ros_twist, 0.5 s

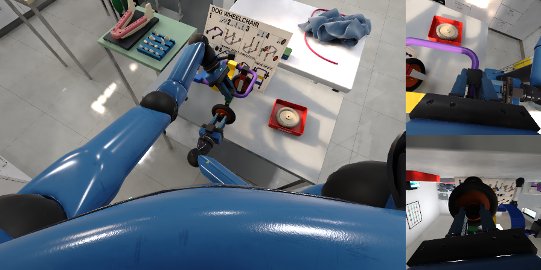R 489 -125 96, 82 -55 -14, 52 83 -22, 30. L 549 -163 197, -48 -54 -69, -82 55 14, 30. Base. Camera 90 -6 821, 41 -4 -91, -9 -100 0

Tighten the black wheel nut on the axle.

right_twist: {linear: {x: -0.001, y: -0.002, z: 0.000}, angular: {x: 0.56, y: -0.38, z: -0.09}}
right_gripper: {position: 0.000}
left_twist: {linear: {x: 0.000, y: 0.000, z: 0.000}, angular: {x: 0.00, y: 0.00, z: 0.00}}
left_gripper: {position: 0.000}
cmd_vel: {linear: {x: 0.000, y: 0.000}, angular: {z: 0.000}}
